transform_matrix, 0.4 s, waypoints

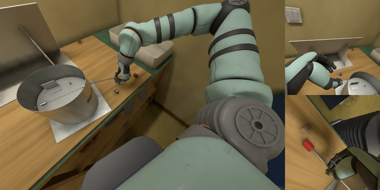R 479 -136 62, 57 41 -71, -80 7 -60, 2, tips 13 33 104, 18 47 104, 3 47 105. L 455 233 284, 11 -74 -66, -93 -31 20, 27, tips 12 -20 105, 17 -59 105, 3 -59 105. Base. Head -32 49. Camera 162 -41 433, 39 -35 -85, -52 -84 11
right matrix: 0.193 -0.796 0.573 0.479 -0.912 0.071 0.405 -0.136 -0.363 -0.601 -0.712 0.062; gripper: 0.002; thumb: 0.013 0.033 0.104; index: 0.018 0.047 0.104; middle: 0.003 0.047 0.105
left matrix: 0.354 -0.929 0.108 0.455 -0.594 -0.312 -0.741 0.233 0.722 0.199 -0.662 0.284; gripper: 0.027; thumb: 0.012 -0.020 0.105; index: 0.017 -0.059 0.105; middle: 0.003 -0.059 0.105
base: 0.000 0.000 0.000
head: -0.566 0.855

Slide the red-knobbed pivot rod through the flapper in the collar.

right matrix: 0.109 -0.775 0.623 0.468 -0.994 -0.084 0.070 -0.145 -0.001 -0.627 -0.779 0.111; gripper: 0.000; thumb: 0.013 0.034 0.103; index: 0.017 0.047 0.104; middle: 0.003 0.046 0.104
left matrix: 0.354 -0.929 0.108 0.455 -0.593 -0.312 -0.742 0.233 0.723 0.199 -0.662 0.284; gripper: 0.026; index: 0.017 -0.060 0.105
head: -0.565 0.855
